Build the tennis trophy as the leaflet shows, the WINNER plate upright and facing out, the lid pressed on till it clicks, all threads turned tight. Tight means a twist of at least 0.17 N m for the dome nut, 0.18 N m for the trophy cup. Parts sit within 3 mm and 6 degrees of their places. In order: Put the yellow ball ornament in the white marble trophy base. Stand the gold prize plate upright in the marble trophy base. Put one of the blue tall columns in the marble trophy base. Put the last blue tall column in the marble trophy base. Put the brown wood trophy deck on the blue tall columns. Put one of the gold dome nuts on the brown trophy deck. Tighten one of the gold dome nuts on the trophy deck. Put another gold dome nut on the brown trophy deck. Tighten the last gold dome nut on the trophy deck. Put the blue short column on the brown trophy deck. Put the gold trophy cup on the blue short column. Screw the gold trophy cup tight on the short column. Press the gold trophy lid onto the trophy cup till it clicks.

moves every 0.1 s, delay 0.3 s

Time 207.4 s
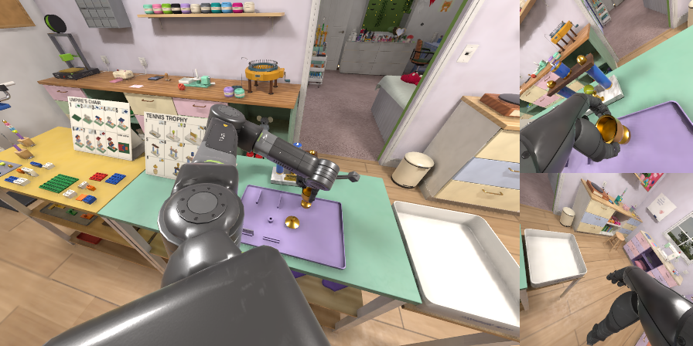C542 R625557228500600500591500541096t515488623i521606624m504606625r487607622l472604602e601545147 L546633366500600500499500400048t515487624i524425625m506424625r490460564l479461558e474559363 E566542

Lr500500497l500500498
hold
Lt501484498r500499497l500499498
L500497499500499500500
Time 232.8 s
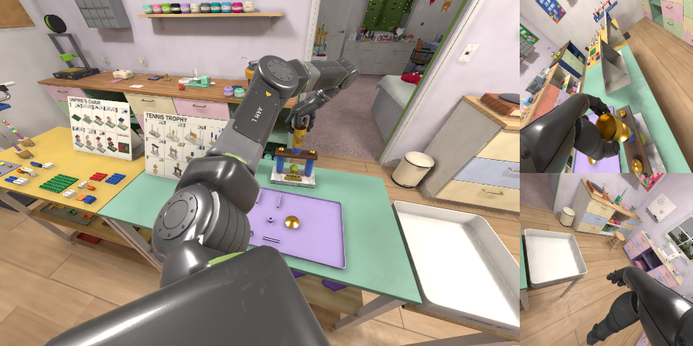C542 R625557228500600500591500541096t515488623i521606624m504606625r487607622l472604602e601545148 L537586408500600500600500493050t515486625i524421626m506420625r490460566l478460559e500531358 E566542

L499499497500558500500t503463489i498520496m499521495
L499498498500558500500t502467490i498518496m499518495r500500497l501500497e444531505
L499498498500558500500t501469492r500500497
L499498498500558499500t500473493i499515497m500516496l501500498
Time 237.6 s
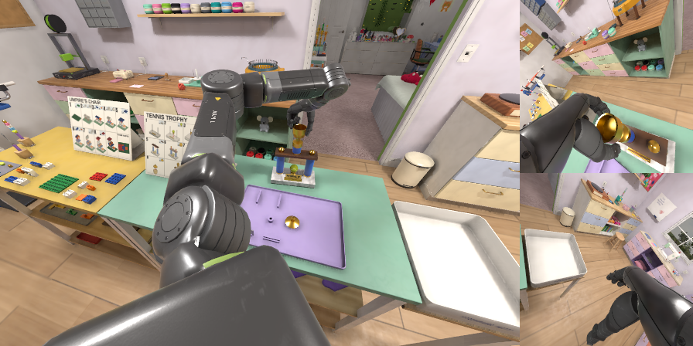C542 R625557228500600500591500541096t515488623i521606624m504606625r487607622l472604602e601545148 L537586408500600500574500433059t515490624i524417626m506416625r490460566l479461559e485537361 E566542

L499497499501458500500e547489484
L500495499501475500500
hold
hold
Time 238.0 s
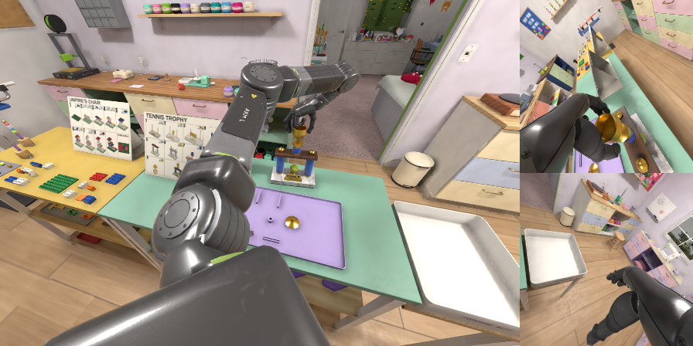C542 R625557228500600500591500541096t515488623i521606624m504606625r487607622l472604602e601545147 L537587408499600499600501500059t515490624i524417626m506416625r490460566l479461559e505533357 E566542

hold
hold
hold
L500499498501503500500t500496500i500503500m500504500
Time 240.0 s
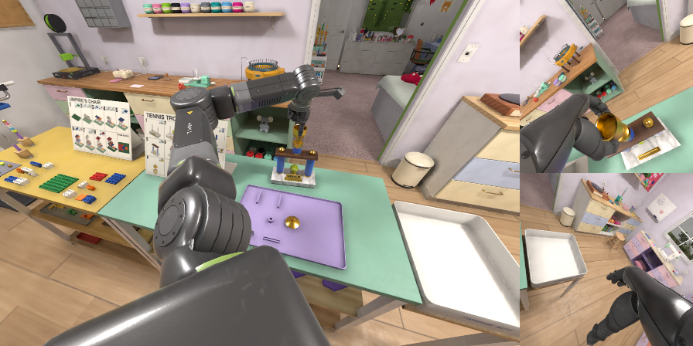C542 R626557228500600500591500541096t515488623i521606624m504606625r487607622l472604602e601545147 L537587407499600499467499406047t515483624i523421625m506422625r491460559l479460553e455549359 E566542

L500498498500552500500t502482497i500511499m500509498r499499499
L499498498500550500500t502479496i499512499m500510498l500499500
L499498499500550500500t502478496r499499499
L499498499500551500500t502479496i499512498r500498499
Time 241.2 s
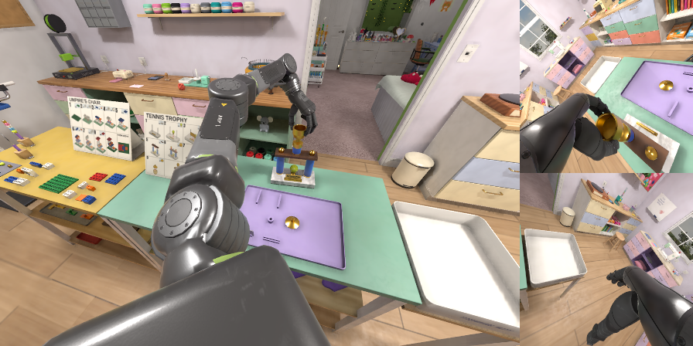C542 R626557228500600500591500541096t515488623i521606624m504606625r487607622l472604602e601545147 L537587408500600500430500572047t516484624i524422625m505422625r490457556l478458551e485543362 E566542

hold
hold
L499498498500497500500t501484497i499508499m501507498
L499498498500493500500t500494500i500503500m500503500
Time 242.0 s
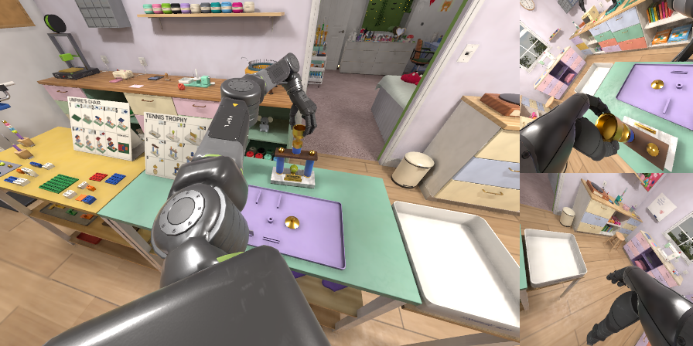C542 R625557228500600500591500541096t515488623i521606624m504606625r487607622l472604602e601545147 L537587408499600500428499569049t515485625i524421625m506422625r490457556l478458551e483543362 E566542

L499499498501447499500t501505500i500496500m500496500r500501501l500500501
L500498498501446499500t500504500i500496500m500497500r500503503
L501498498501447499500t500502500m500497500r500502506l501502505
L501498499501448499500i500499500m500499500r500500505l500501503
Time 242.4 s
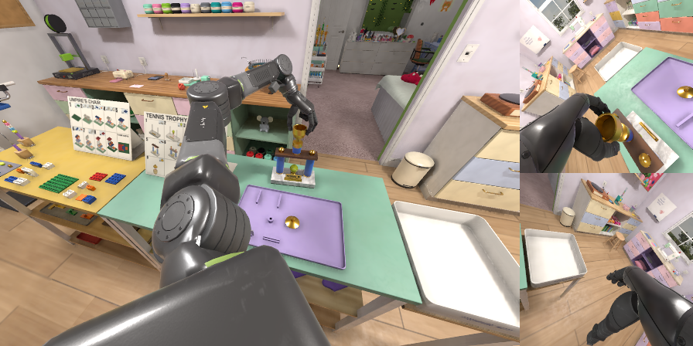C542 R626557228500600500591500541096t515488623i521606624m504606625r487607622l472604602e601545147 L537587407498600499402498520055t515488625i524418625m506418626r490457556l478458551e462546361 E566542

L502498499501449499500i500501500m501500500r500500504l501503504
L502498499500448499500i500501500l501502503
L501499499500447500500r500500502
L500499499500444500500r500500502l500500502
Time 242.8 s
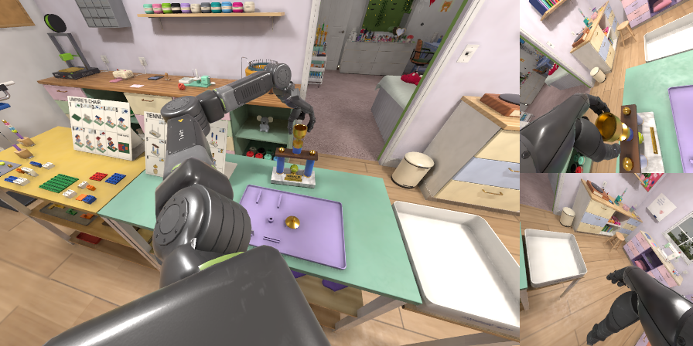C542 R626557228500600500591500541096t515488623i521606624m504606625r487607622l472604602e601545147 L537587407499600500412499452059t515490625i524416625m506416625r490459562l478460555e450552358 E566542

L501499499501442500500r500500502
L502499499501442500500r500500502
L502499500500442501500l500499501e543470508
L501499500499441501500r500501501
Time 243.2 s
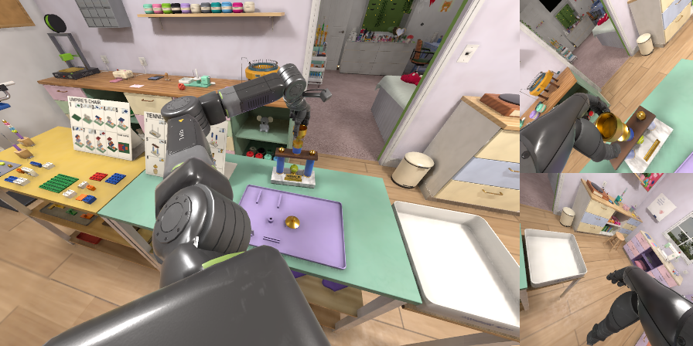C542 R626557228500600500591500541096t515488623i521606624m504606625r487607622l472604602e601545147 L537587407501600499467500406059t515490625i524417625m507416625r490459564l479462558e454550359 E566542

L499496501500441501500
L499499499500441501500
L500499499500441501500e557484498
L500499499499441501500
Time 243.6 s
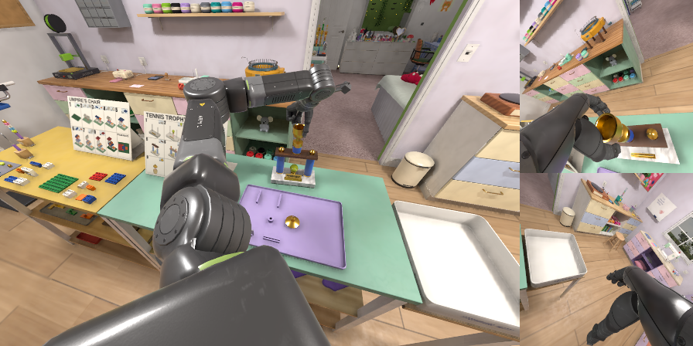C542 R625556228500600500591500541096t515488623i521606624m504606625r487607622l472604602e601545148 L537586408501600500543499410059t515490625i524417625m507416625r490460566l479461559e471540362 E566542

L500498499499443501500e556493492
L499500498499446501500e555492488
L499499498500451501500e554489483
L499496499501466500500
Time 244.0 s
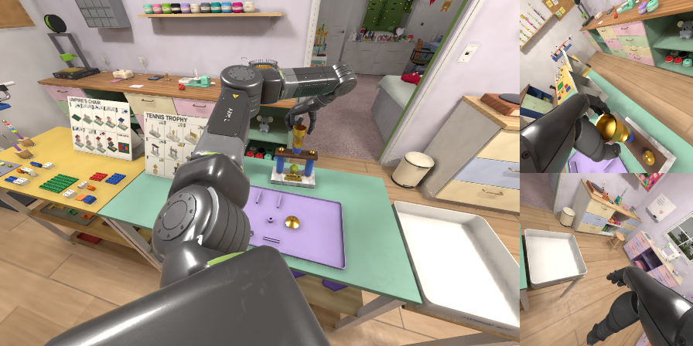C542 R625557228500600500591500541096t515488623i521606624m504606625r487607622l472604602e601545148 L537587408501600500594499466059t515490625i524417625m507416625r490460566l479461559e493536360 E566542

Le519497493
hold
hold
hold
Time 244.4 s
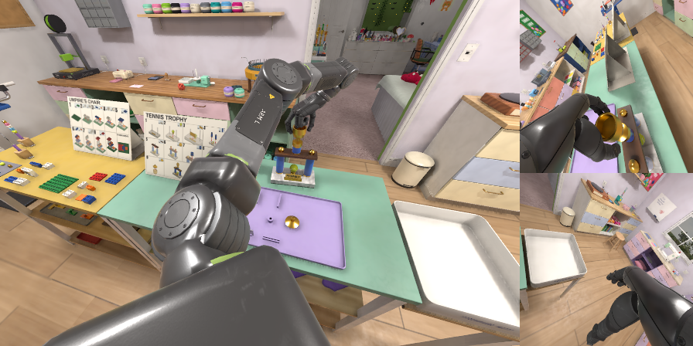C542 R625557228500600500591500541096t515488623i521606624m504606625r487607622l472604602e601545148 L537586408500600500599500514059t515490625i524417625m507416625r490460566l479461559e507533356 E566542

L500499499500500500500
Lt500499500i500502500m500502500
L500499498500502500500t500495500i500505500m500505500
L499499498500506500500m500505500
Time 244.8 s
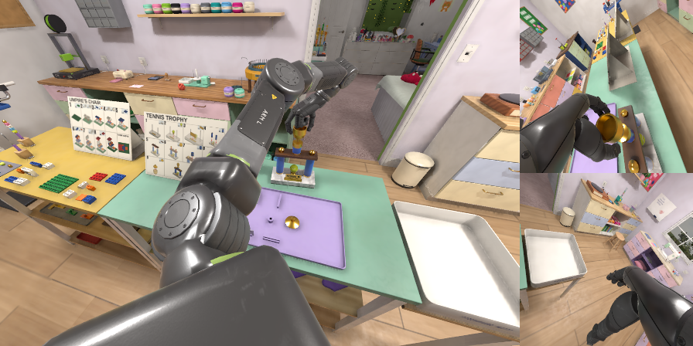C542 R625557228500600500591500541096t515488623i521606624m504606625r487607622l472604602e601545147 L537587408500600500599500514059t515490625i524417625m507416625r490460566l479461559e508533356 E566542

L499499498500513500500i500505500m500505500e486497504
L500498499500521500500t500496500i500499500m499500500
L500498499500534500500t500501500i500501500m500501500
L500498499500547500500t500489498i499506499m500506498r500500499l500500499e455494509
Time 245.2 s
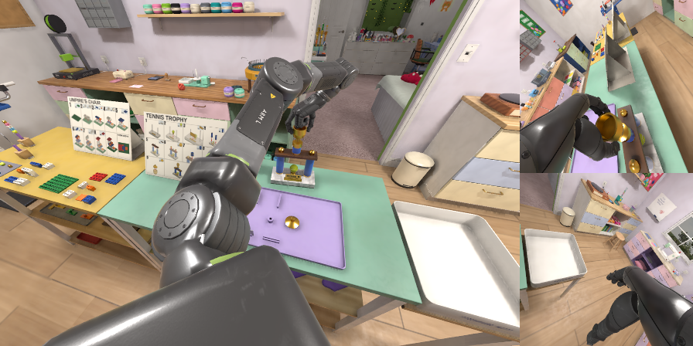C542 R625557228500600500591500541096t515488623i521606624m504606625r487607622l472604602e601545147 L537587408500600500600500506051t515486625i524420626m507421626r490460566l479461559e506532356 E566542

L499499498500555499500t501474494i499515498m500515496r500500497l500500497e444504511
L500499498500558499500t503461488i498520496m500520494l501500497
L500498498500558499500t503466490i498518497m500518495r500500497e442521507
L500498498500557500500t502467491m500518495r500500497l501499498
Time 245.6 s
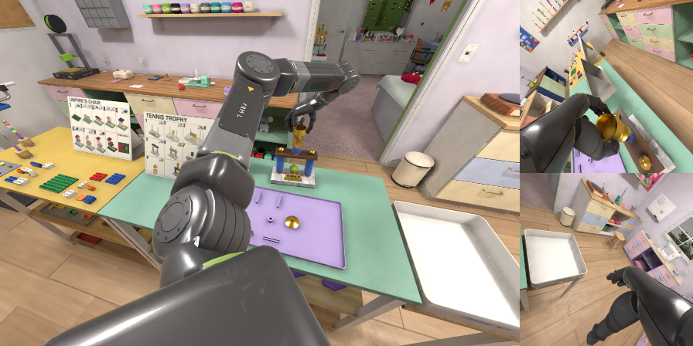C542 R625557228500600500591500541096t515488623i521606624m504606625r487607622l472604602e601545147 L537587408500600499582500443047t515483624i524422625m506422625r490460564l478461558e490530360 E566542

L500498498500557500500t502472493i498515497m500516496l501499498
L500498498500558500500t501477495i499513498m500513497r500500497l500500498
L500498498500558499500t501482497i499510499m500510498r500500497l500500498
L499498498500558499500t501487498i499507499m500508499l500500498
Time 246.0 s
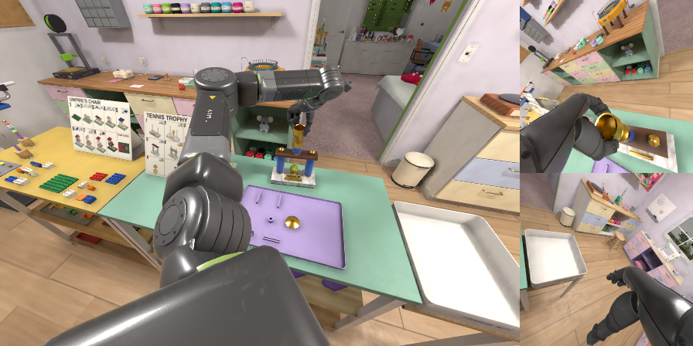C542 R626557228500600500591500541096t515488623i521606624m504606625r487607622l472604602e601545147 L538587408500600499528499404046t515483624i524422625m506422625r490460561l479460555e468539361 E566542

L499498498500557499500t501490499i499506500m500507499r500499497l500499498
L499498498500554500500t501491499i499505500m501506499l500499498
L500498498500552500500t500490498i500506499
L500499498500551500500t500487498i499507499m501508498r499499499l500499499
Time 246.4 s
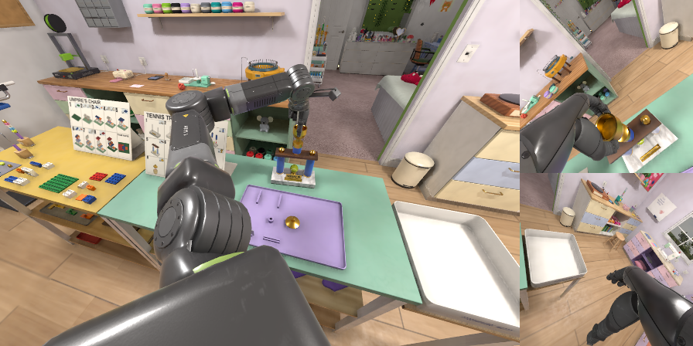C542 R626557228500600500591500541096t515488623i521606624m504606625r487607622l472604602e601545147 L537587407500600499452499412047t516484624i524422625m506422626r491460558l479460553e453551358 E566542

L499499498500551499500t500485498i499508499m500509498
L499498498500551500500t501482497i499509499m500510498r499498499
L499498499500551500500t502481497i499510499m500511498
L499498499500554500500
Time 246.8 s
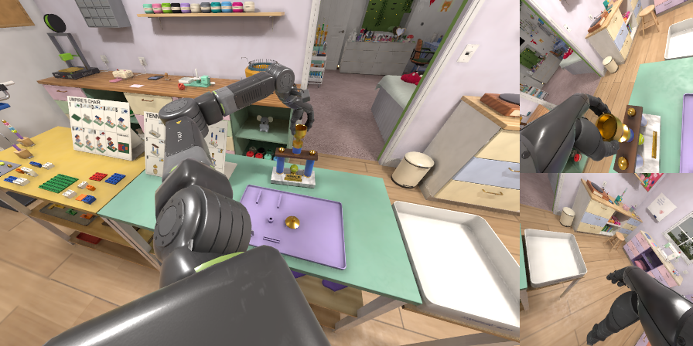C542 R626557228500600500591500541096t515488623i521606624m504606625r487607622l472604602e601545147 L537587407500600500407500463047t515484624i524422625m506422625r490459557l478459551e451552358 E566542

L500498499500556500500t502482497
L500498499500552500500t501483497i499509498m500510497
L500498499500545500500t501485497
L500498499500538500500i499508499m500509498
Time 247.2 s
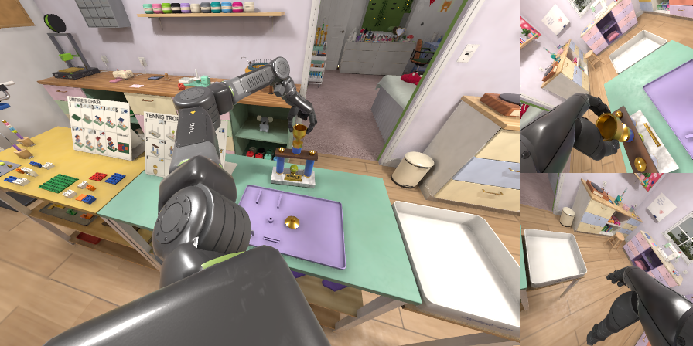C542 R626557228500600500591500541096t515488623i521606624m504606625r487607622l472604602e601545147 L537587408499600500405499533047t516483624i524422626m506422626r490458556l478458551e465545361 E566542

L500498498500524500500t500486498m500508498
Lt499483497i499509499m500509498
Lt499481497
hold
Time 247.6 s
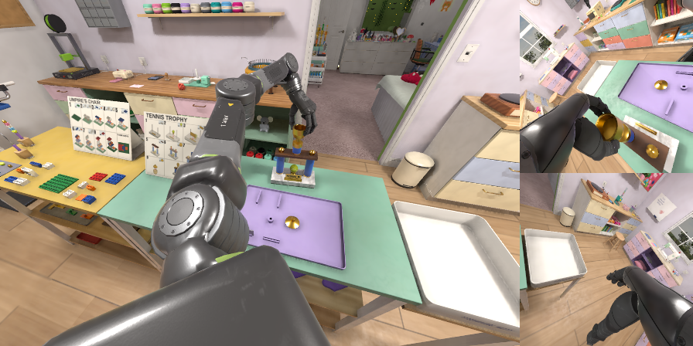C542 R625557228500600500591500541096t515488623i521606624m504606625r487607622l472604602e601545147 L537587408500600499433500575047t517485624i524423625m506423625r490458556l478458551e488543362 E566542

hold
hold
Lt500483497i499508499
L499497498
hold
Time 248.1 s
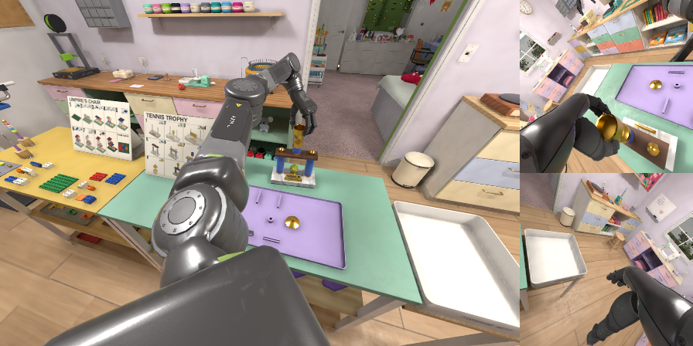C542 R626557228500600500591500541096t515488623i521606624m504606625r487607622l472604602e601545147 L537587408500600500434500575047t516484624i524423625m506423625r490458556l478458551e489543362 E566542

hold
L499497499500498500500t500488499i499505500m500506499
L499497499500494500500t500497500i500502500m500502500
L499497499501486500500t500501500i500499500m500499500e473497501
L499497499501477500500t500502500m500499500
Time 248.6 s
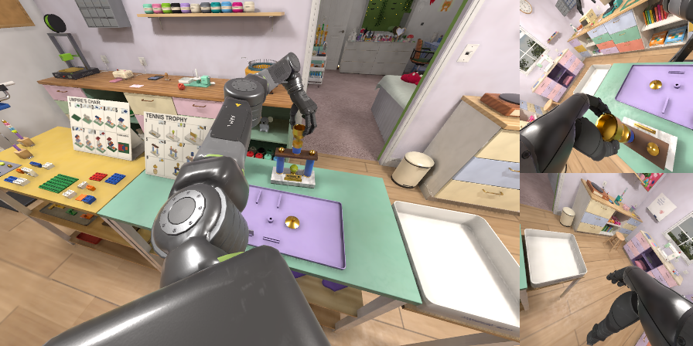C542 R626557228500600500591500541096t515488623i521606624m504606625r487607622l472604602e601545147 L537587407499600500434500575047t516484624i524423625m506423625r490458556l478458551e488543362 E566542

L499498498500464499500t500502500i500498500m500498500
L499499498500452499500t500502500i500498500m500498500
L499499498500447499500t500504500i499495500m500496500r500501502l500501501
L500498498501446499500i499497500r500501504l501502503
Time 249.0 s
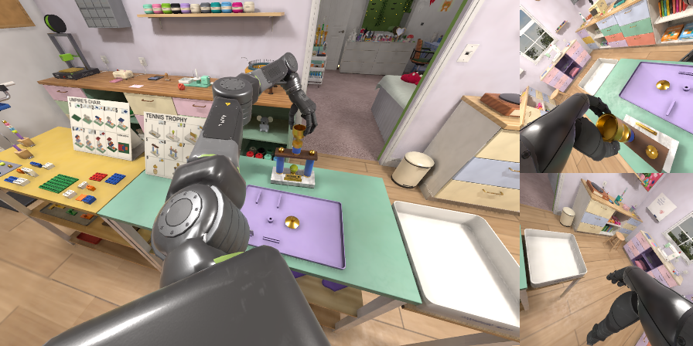C542 R625557228500600500591500541096t515488623i521606624m504606625r487607622l472604602e601545147 L537587408499600500419499559051t516486625i525421626m506421626r490458556l478458551e474543362 E566542

L501497498501448499500t499502500l501502505
L501498498501448499500r500501506
L501498498500449500500
L501499498500448500500r500501505l500500502
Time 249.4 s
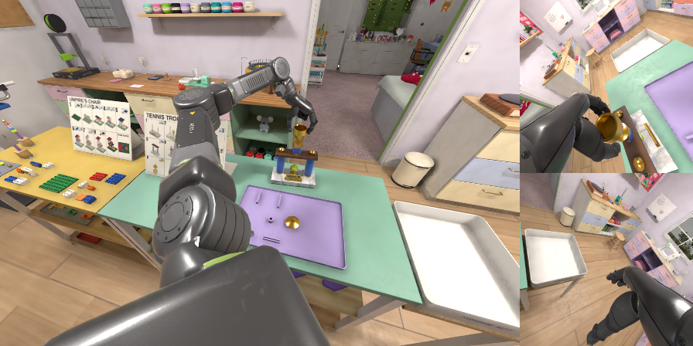C542 R626557228500600500591500541096t515488623i521606624m504606625r487607622l472604602e602545147 L537587408499600500400499493058t516490625i524417626m506417626r490459559l478460553e454550359 E566542

L501499499500447500500r500500502
L501499499500445500500r500500502l500500502
L501499500500443500500l500500502
L502499500500441500500r500500501
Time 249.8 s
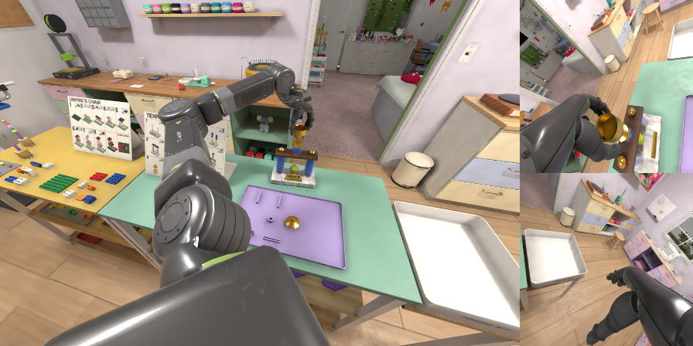C542 R626557228500600500591500541096t515488623i521606624m504606625r487607622l472604602e601545147 L537587407500600500428499431059t515490625i524417626m506417626r490460564l479461557e451552358 E566542

L501499500500441501500e543471508
L501499499500441501500
L499496501501441501500
L500499499500441501500e556479501
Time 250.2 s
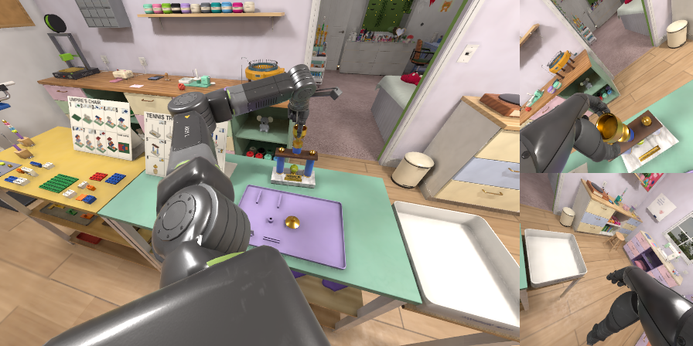C542 R626557228500600500591500541096t515488623i521606624m504606625r487607622l472604602e601545147 L538587407501600499495499400059t515490625i524417626m506417626r490460566l478461559e462546361 E566542

L500499499499442501500
L500498499499442501500
L499499499499443501500e556494492
L499500498499447501500e554488487
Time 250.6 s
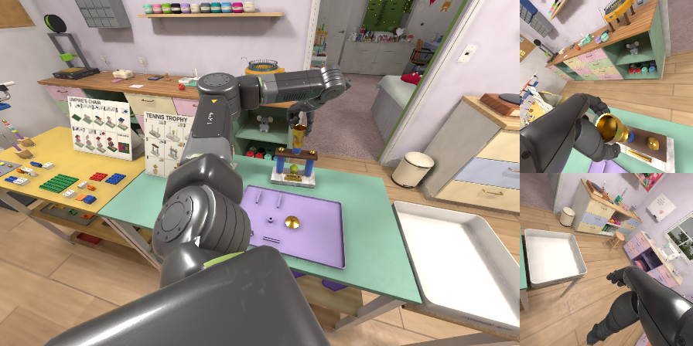C542 R625557228500600500591500541096t515488623i521606624m504606625r487607622l472604602e601545148 L538587408501600500568499426059t515490625i524417626m506417626r490460566l478461559e482537362 E566542

L499499498500452501500e554487483
L500496499501466500500e541493486
L500495499501483500500e521499492
L499497499e506500497
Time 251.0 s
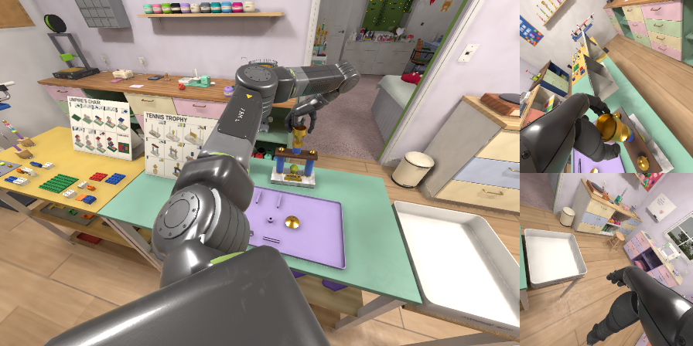C542 R625557228500600500591500541096t515488623i521606624m504606625r487607622l472604602e601545147 L537587408500600499600500491059t515490625i524417626m506417626r490460566l478461559e503533357 E566542

L498499499500500500500
hold
L499499499500501500500t500496500i500503500m501504500
L500499498500504500500t500491500i500509500m501505500
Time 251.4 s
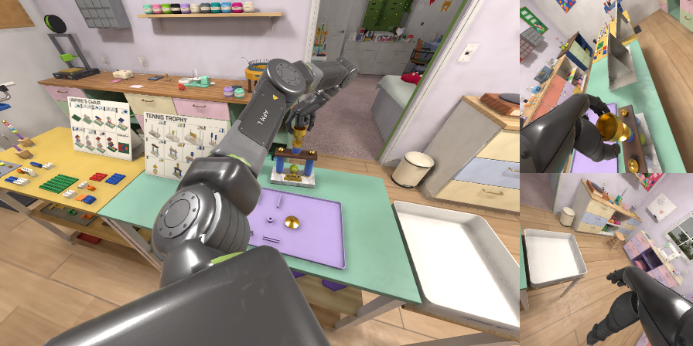C542 R625557228500600500591500541096t515488623i521606624m504606625r487607622l472604602e601545147 L537587408500600500599500514059t515490625i524417626m506417626r490460566l478461559e509533355 E566542

L500499498500508500500t500490500i500504500m500506500
L499499498500516500500t500496500i500500499m500501500e483496505
L499499499500526499500i500503499m500503499
L499499499500540499500t501483496i499511498m500510497r500500498l501500499e459495510
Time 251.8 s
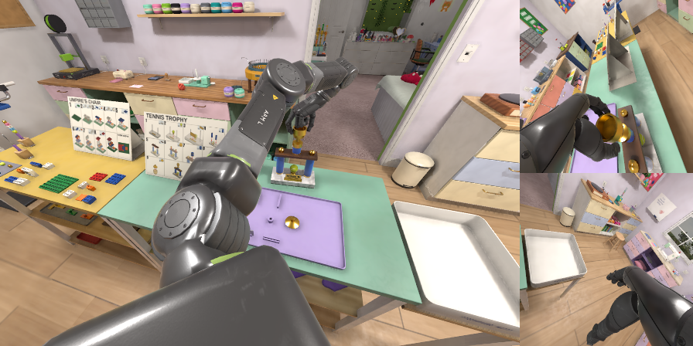C542 R625557228500600500591500541096t515488623i521606624m504606625r487607622l472604602e601545147 L537587408500600500599500511050t515485625i524420626m507420626r490460566l478461559e507532356 E566542

L499499498500551499500t502468491i499518497m500517495r500500497l501500497
L500499498500556500500t503461487i498521496m500520494e446508510
L500499498500558500500r500500497
L500499498500557500500i498521496m499520494r500500497l501500498e443526506
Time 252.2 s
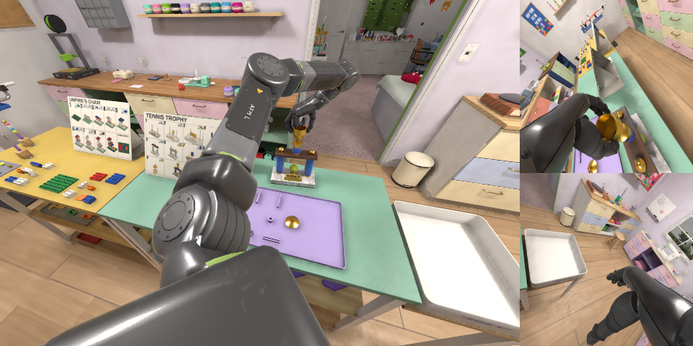C542 R625557228500600500591500541096t515488623i521606624m504606625r487607622l472604602e601545148 L537587408500600500596500471047t515484624i524422625m506421625r490460565l479461559e493530359 E566542

L500498498500557499500t503464488i498520496l501499498
L499498499500558499500t503467490i498519496m500518495r500500497l500499498
L499498499500558500500t502471492i498516497m501515496l500500498
L499498498500558500500t502475494i498513498m501513497r500499497l500500498
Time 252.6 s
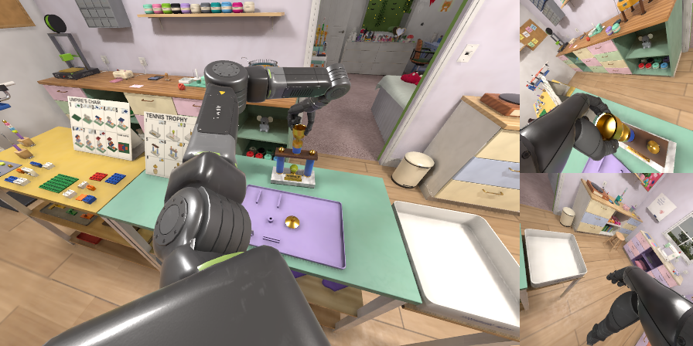C542 R625557228500600500591500541096t515488623i521606624m504606625r487607622l472604602e601545148 L538587408500600499548499412045t515482624i525422625m506422625r490460561l479460555e471538362 E566542

L499498498500557500500t502478495i498512498m500512497l500499498
L500498498500556499500t501480496i498511499m500511498r500499498l500499498
L500498498500554499500t501481497i498511499m500510498r500499498
L499498499500552499500l500499499
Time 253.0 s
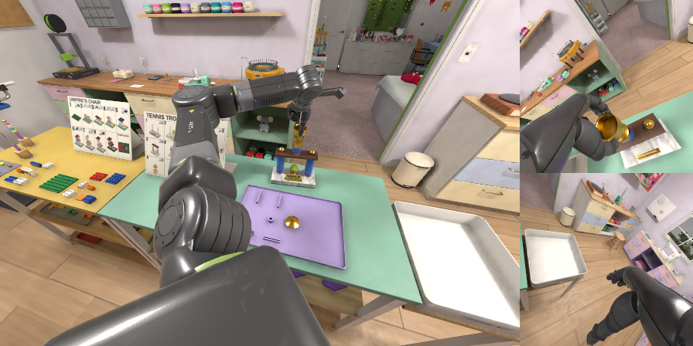C542 R626557228500600500591500541096t515488623i521606624m504606625r487607622l472604602e601545147 L537587407499600499472499404046t515483624i524422625m506422625r490460558l479460553e454549359 E566542

L499498499500551500500t502477495i499513498m500512497r500499499
L499499499500551500500t502475494m500513497r499498499
L500499499500551500500t501474494i498514498
L500498499500552500500t502473493i498515497m500514496
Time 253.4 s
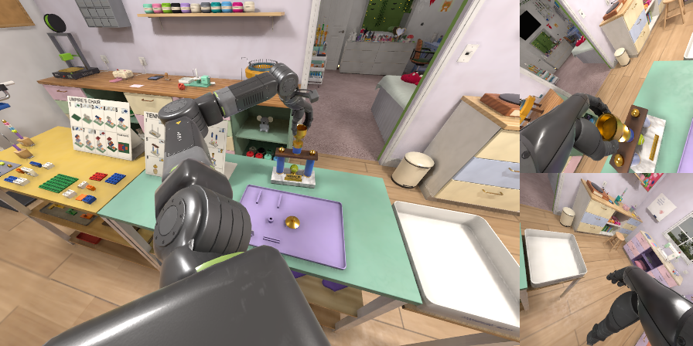C542 R626557228500600500591500541096t515488623i521606624m504606625r487607622l472604602e601545147 L537587407500600500415500447047t515483625i524422626m506422625r490458556l478458551e451552357 E566542

L500498499500554500500
L500498499500554500500e558477509
L500498499500550500500
L500498500501544500500
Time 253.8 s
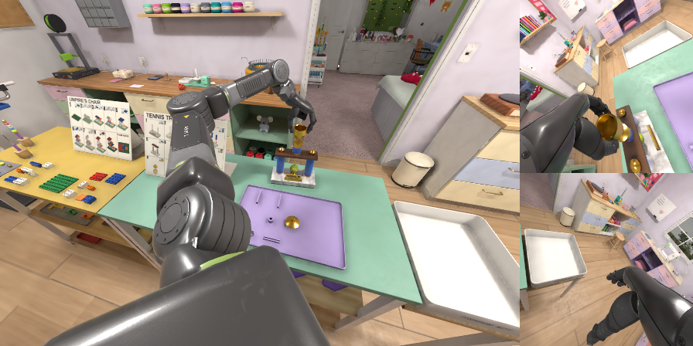C542 R626557228500600500591500541096t515488623i521606624m504606625r487607622l472604602e601545147 L537587408500600500401500512046t515483624i524422625m506422625r490457556l478458551e462546361 E566542

L500498499500533500500
L500498498500518500500
Lt499473494
hold
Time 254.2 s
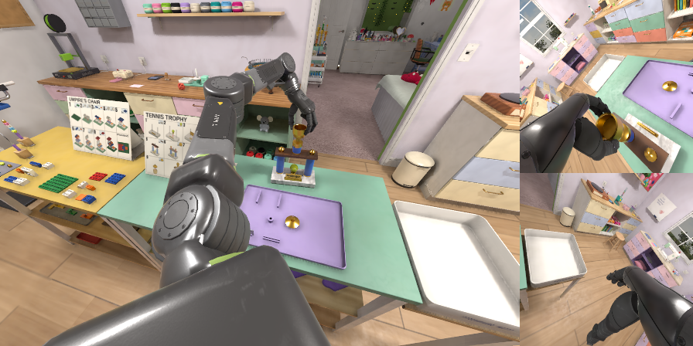C542 R625556228500600500591500541096t515488623i521606624m504606625r487607622l472604602e601545147 L537586408500600500431500572046t517483624i524422625m506422625r490457556l478458551e486542362 E566542

hold
L499498498500497501500t499480496i499511499m500510498
L499498498500493501500t500493499i500504499m500503499
L498498498500486500500t501500500i500499500m500499500
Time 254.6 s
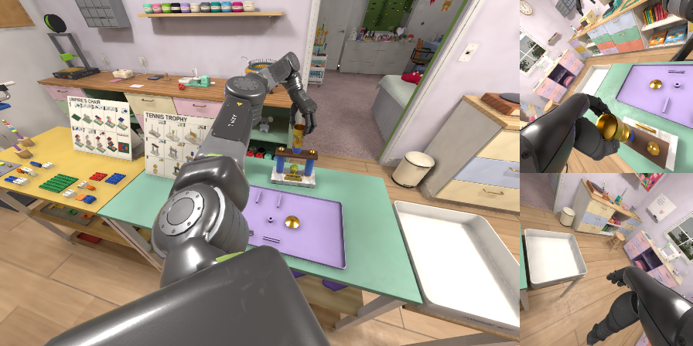C542 R625556228500600500591500541096t515488623i521606624m504606625r487607622l472604602e601545147 L537586408500600500435500576046t516483624i524422625m506422625r490457556l478458551e489542362 E566542

L498498498500477500500t501501500i500498500m500499500
L498498498501464500500t502501500i499498500m500498500
L499498498501453500500t502502500i499498500m500498500
L499498498501447499500t501506500i499495500m500495500r500501501l500501501
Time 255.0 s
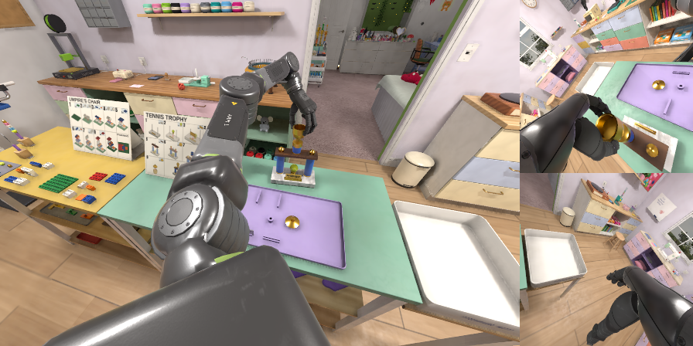C542 R625556228500600500591500541096t515488623i521606624m504606625r487607622l472604602e601545147 L537587408499600500426500567049t515485625i525421625m506421625r490457556l478458551e479542362 E566542

L499498498500446499500t499505500m500495500r500501502
L500499498500447499500m500497500r500502506l501502505
L501498498501448499500t499500500i500501500m500501500r500501504l501501503
L502498498501449499500i500501500r501503504l501501506
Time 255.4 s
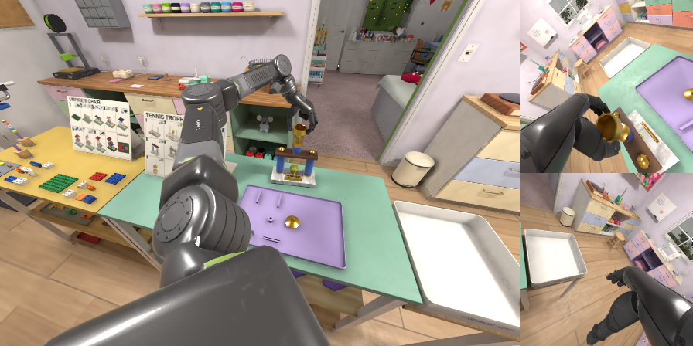C542 R625556228500600500591500541096t515488623i521606624m504606625r487607622l472604602e601545147 L537586407498600500401499511057t517489625i524417625m506417625r490457556l478458551e457548360 E566542

L502498499500448499500t499499500r500501505l500501504
L501500499500447500500l500501504
L501499500500445500500l500500502
L501499499500443500500e525482507
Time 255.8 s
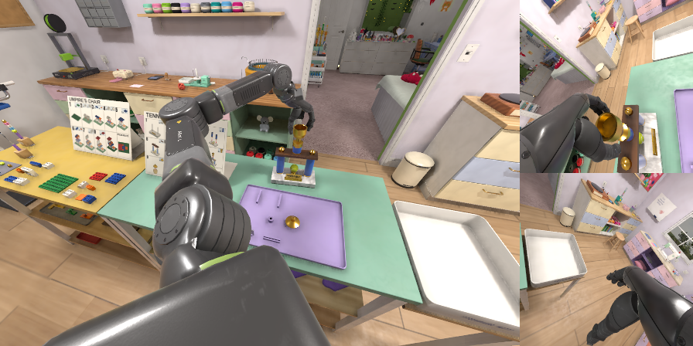C542 R626556228500600500591500541096t515488623i521606624m504606625r487607622l472604602e601545147 L537586407500600500417500445059t516490625i524416625m506416625r490460562l479460556e450553357 E566542

L501499500500441500500r500500501
L501499500500441501500e544471509
L500500500500441502500
L500497500500448502500
